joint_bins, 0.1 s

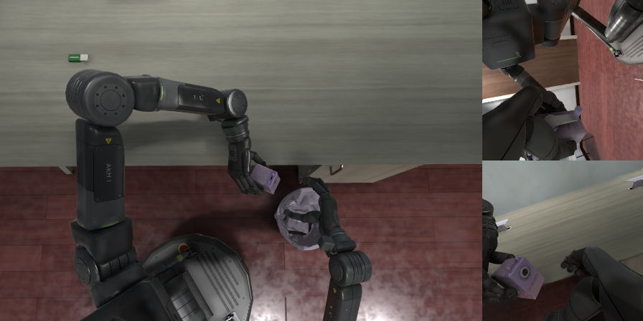R joints 59 12 -43 96 -112 65 -137, 496 119 876, -39 68 -62, 87 50 0, 78, tips 15 0 124, 21 93 125, 4 94 125, -12 94 122, -28 95 107. L joints -35 134 12 101 12 65 -11, 443 213 862, 40 -68 -62, 86 50 0, 40, tips 15 -18 124, 21 -73 125, 5 -73 125, -12 -73 121, -27 -87 109. Torso joints 174. Camera 328 126 1782, 11 16 -98, 84 -54 0

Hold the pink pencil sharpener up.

128 128 128 128 128 128 128 208 128 128 128 128 128 128 128 128 128 128 128 128 128 128 128 128 128 128 128 128 128 128 68 128 128 128 128 128 128 128 128 128 128 128 128 128 128 128 128
